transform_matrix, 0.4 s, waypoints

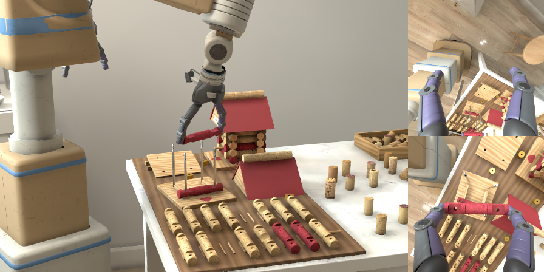R 349 -207 177, -3 29 -96, 100 7 0, 113, tips 0 -64 147, 0 65 147. L 299 301 270, 0 0 -100, 98 17 0, 126, tips 0 75 146, 0 -74 147. Base. Camera -611 -1517 658, 57 77 -29, 80 -60 -1
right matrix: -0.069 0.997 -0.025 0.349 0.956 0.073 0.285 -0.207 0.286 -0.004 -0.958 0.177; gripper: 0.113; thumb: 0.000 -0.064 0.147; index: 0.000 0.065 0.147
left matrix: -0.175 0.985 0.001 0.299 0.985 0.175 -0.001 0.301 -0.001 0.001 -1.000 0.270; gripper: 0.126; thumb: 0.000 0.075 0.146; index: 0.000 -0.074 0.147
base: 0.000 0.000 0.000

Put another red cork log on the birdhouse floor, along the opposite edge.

right matrix: 0.175 0.983 0.055 0.349 0.941 -0.184 0.285 -0.162 0.290 0.002 -0.957 0.177; gripper: 0.098; thumb: 0.000 -0.028 0.148; index: 0.000 0.008 0.143
left matrix: -0.175 0.985 0.001 0.299 0.985 0.175 -0.001 0.302 -0.001 0.001 -1.000 0.270
base: 0.000 0.000 0.001
